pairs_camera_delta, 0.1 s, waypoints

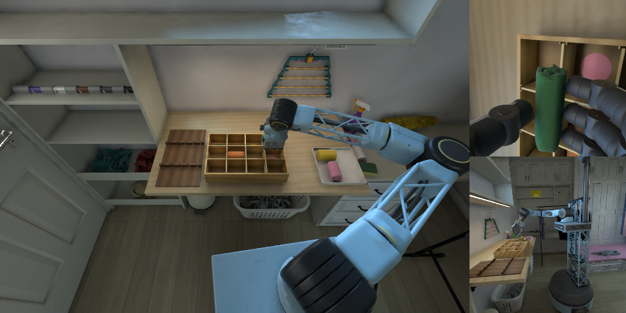R 170 -91 989, 3 18 98, 0 98 -18, 32, tips 0 -28 174, 30 27 177, 0 27 177, -30 27 177. Base. Camera 887, 0 -62 -78

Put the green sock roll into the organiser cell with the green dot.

position x=-77 y=-14 z=+17 rotation rx=-6.4 ry=-0.8 rz=+0.1 grip=-15 thumb thumb_x=+0 thumb_y=+25 thumb_z=-10 index index_x=+0 index_y=-14 index_z=-4 middle middle_x=+0 middle_y=-14 middle_z=-4 ring ring_x=+0 ring_y=-14 ring_z=-5 | base forward=+0 left=+0 turn_left=+0.0
